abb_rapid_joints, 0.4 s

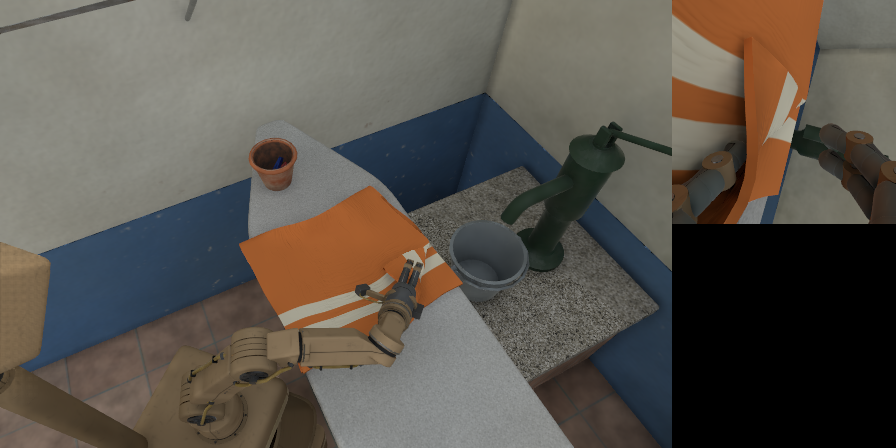R joints 65 27 77 46 69 -109, 406 -320 928, 88 -4 -47, 47 -3 88, 45, tips 0 -30 122, 10 29 123, -10 29 123. Torso joints 227. Camera -82 -350 1791, 54 21 -82, 33 -94 -3
MoveAbsJ [64.6,27.2,76.8,46.4,69.0,-108.6], vmax, fine, tool0;
g_MoveTo 45.0;
Set_thumb [0.0,-30.3,122.0];
Set_index [9.7,29.2,123.0];
Set_middle [-9.7,29.1,123.0];
Set_torso [226.7];

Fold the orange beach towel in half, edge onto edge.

MoveAbsJ [62.0,28.3,74.8,45.3,71.1,-109.2], vmax, fine, tool0;
g_MoveTo 45.1;
Set_index [9.7,28.4,122.9];
Set_middle [-9.7,28.7,122.9];
